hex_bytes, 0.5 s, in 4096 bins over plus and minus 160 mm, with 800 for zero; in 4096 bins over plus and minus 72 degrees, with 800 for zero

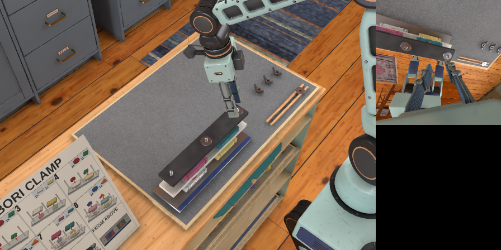R 123 868 752, 27 96 -6, 19 1 98, 39. Base. Camera 1064, 0 79 62, 100 0 0

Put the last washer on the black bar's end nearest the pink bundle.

50FC77B0F76E81761CB85800800800
